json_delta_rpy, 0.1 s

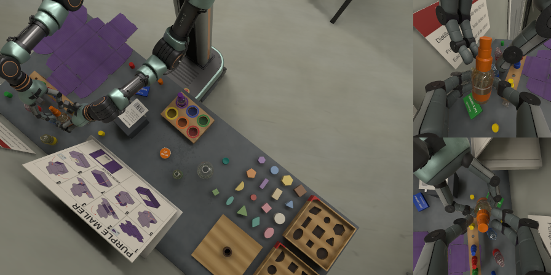R 691 17 264, 12 38 -92, 99 -4 11, 31, tips 0 -24 145, 12 23 146, -12 24 147. L 696 43 222, 52 -66 -54, -85 -43 -30, 31, tips 0 25 145, 12 -23 146, -12 -23 146. Base. Camera 565 620 1303, -13 -10 -99, -62 78 0

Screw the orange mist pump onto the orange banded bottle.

{"right": {"position": {"x": 0.1, "y": -0.8, "z": -0.2}, "rotation": {"roll": -1.3, "pitch": -3.9, "yaw": 9.6}}, "left": {"grip": 0.13}}
